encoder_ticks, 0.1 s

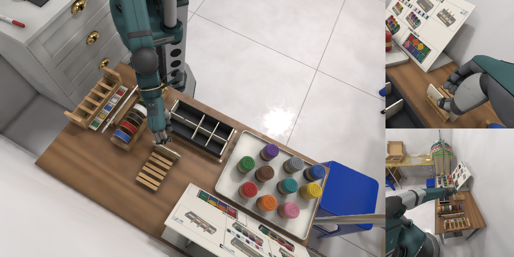R joints -83 26 96 10 27, 118 659 911, -24 26 -93, 48 87 12, 20, tips 15 29 124, 21 64 125, 4 64 125. Torso joints 472. Base. Camera 193 927 1632, -20 -33 -92, -93 37 7
1109,2345,3141,2162,2353,20,15,29,124,21,64,125,4,64,125,472,0,0,2048

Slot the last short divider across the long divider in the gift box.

1123,2337,3174,2112,2449,20,15,29,124,21,64,125,4,64,125,472,0,0,2048
